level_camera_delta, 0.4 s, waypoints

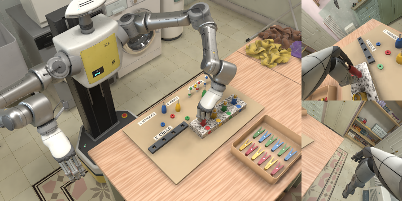R -322 827 491, 0 100 1, 58 0 -81, 104, tips 9 -10 133, 25 112 135, 7 113 135, -11 113 131. L 185 970 792, 1 100 1, 64 -2 76, 20, tips 14 -25 134, 17 -76 136, 7 -47 76, -11 -44 69. Base. Camera 1076, -4 73 68, 100 6 0

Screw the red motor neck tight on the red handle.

R500500500500500500500 L497500499499426500500t500499500i500501500m499500503r500500502 B500500500
